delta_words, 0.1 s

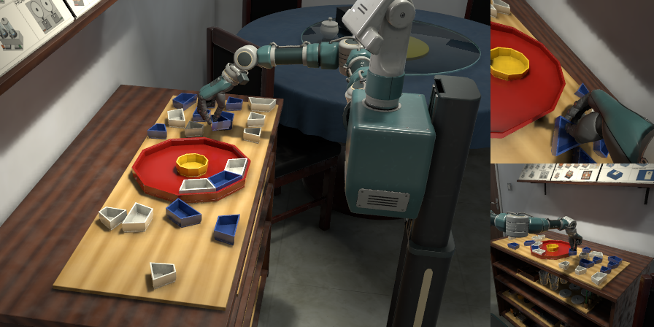R -78 854 1777, 0 100 1, -100 0 -9, 0, tips 15 40 124, 24 53 125, 6 54 124, -10 40 61, -21 40 55. Base. Camera 944, 1 49 87, 100 -3 0

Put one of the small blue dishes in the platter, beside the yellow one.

R right 3 up 17 near 30 ccw 8t503520492i498491496m499492496r500500497l500500498
